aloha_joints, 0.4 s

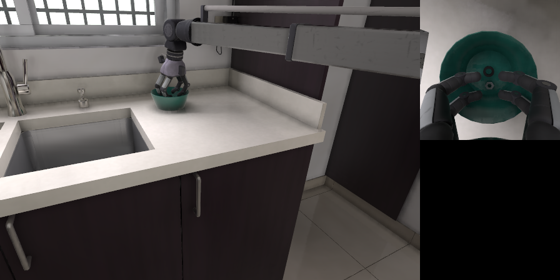R joints 24 307 315 0 -80 90, 1095 -465 962, 15 -7 -99, -40 -92 0, 26, tips 18 -21 130, 18 21 130, -18 22 131, -18 -21 131. Torso joints 874. Camera 636 417 1260, 29 -85 -44, -94 -33 3
[0.418, 0.307, 0.315, -0.001, -1.400, 1.565, 0.21, 0.018, -0.021, 0.130, 0.018, 0.021, 0.130, -0.018, 0.022, 0.131, -0.018, -0.021, 0.131, 0.874]

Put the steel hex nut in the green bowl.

[0.418, 0.306, 0.314, -0.001, -1.392, 1.565, 0.21, 0.018, -0.020, 0.130, 0.018, 0.021, 0.130, -0.018, 0.022, 0.131, -0.018, -0.021, 0.130, 0.923]
